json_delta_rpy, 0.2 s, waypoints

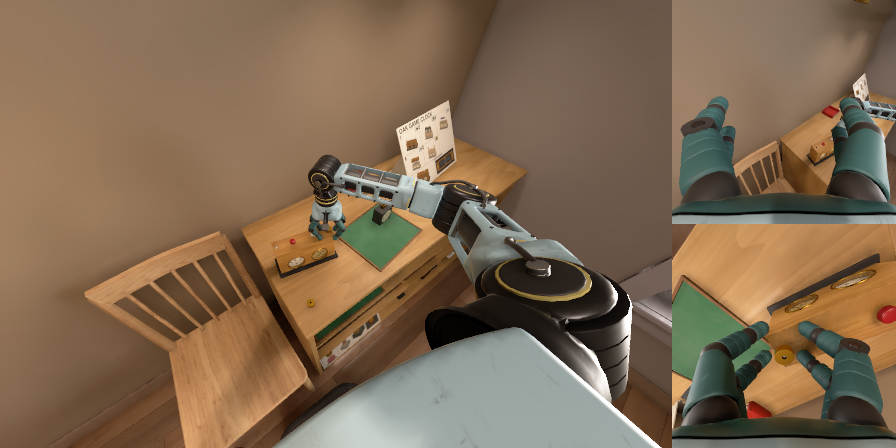R 505 -268 130, 0 0 -100, 56 83 0, 30, tips 19 -23 131, 19 23 131, -19 23 131, -19 -22 131. L 436 197 561, 79 -60 -14, -61 -79 -1, 112, tips 19 66 131, 19 -66 131, -19 -66 131, -19 66 131. Base. Head -33 48. Camera 119 -43 672, 55 -37 -75, -55 -83 0

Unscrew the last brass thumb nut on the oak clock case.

{"right": {"position": {"x": 0.4, "y": -0.6, "z": -0.3}, "rotation": {"roll": -0.1, "pitch": -0.3, "yaw": 0.6}, "grip": 0.19, "thumb": {"thumb_x": 0.0, "thumb_y": 3.8, "thumb_z": -0.5}, "index": {"index_x": 0.0, "index_y": -4.1, "index_z": -0.5}, "middle": {"middle_x": 0.0, "middle_y": -5.4, "middle_z": 0.0}, "ring": {"ring_x": 0.0, "ring_y": 4.8, "ring_z": 0.0}}, "left": {"position": {"x": -0.2, "y": 0.0, "z": 0.0}}, "base": {"forward": 0.6, "left": 0.6, "turn_left": 0.0}, "head": {"pan": 0.2, "tilt": -0.2}}
